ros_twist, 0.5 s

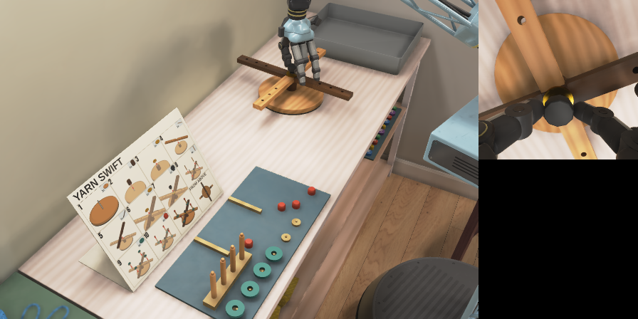R 804 -41 126, -1 2 -100, -97 23 1, 32, tips 0 -28 175, 30 95 176, 0 27 178, -30 98 175. Base. Camera -171 1125 1006, 55 -52 -65, -69 -73 -1

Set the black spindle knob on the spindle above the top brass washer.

twist: {linear: {x: 0.001, y: 0.000, z: 0.001}, angular: {x: 0.00, y: 0.00, z: 0.10}}
gripper: {position: 0.040}
thumb: {thumb_x: 0.000, thumb_y: -0.010, thumb_z: 0.000}
index: {index_x: 0.000, index_y: 0.007, index_z: -0.003}
middle: {middle_x: 0.000, middle_y: 0.012, middle_z: -0.001}
ring: {ring_x: 0.000, ring_y: 0.006, ring_z: -0.003}
cmd_vel: {linear: {x: 0.000, y: 0.000}, angular: {z: 0.000}}
